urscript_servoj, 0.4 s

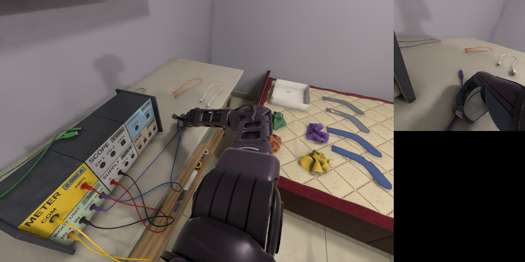R joints -14 74 -8 78 40 -27 96, 431 -582 798, 46 20 -87, 39 -92 0, 0, tips 14 35 90, 16 41 91, 6 38 53, -8 36 47, -18 35 43. Torso joints 642. Base. Head -65 44. Camera 84 -77 1366, 30 -64 -70, -91 -42 0
servoj([-0.2379, 1.2994, -0.1478, 1.3540, 0.7012, -0.4679, 1.6706])
rq_move(255)
set_thumb([0.014, 0.035, 0.090])
set_index([0.016, 0.041, 0.091])
set_middle([0.006, 0.038, 0.053])
set_ring([-0.008, 0.036, 0.047])
set_little([-0.018, 0.035, 0.043])
set_torso([0.642])
set_base([0.000, 0.000, 0.0000])
set_head([-1.1345, 0.7766])

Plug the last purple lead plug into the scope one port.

servoj([-0.3632, 1.3934, -0.0689, 1.4116, 0.7414, -0.4596, 1.7299])
rq_move(206)
set_thumb([0.014, 0.019, 0.091])
set_index([0.015, 0.059, 0.091])
set_middle([0.006, 0.036, 0.061])
set_ring([-0.008, 0.035, 0.053])
set_little([-0.017, 0.033, 0.049])
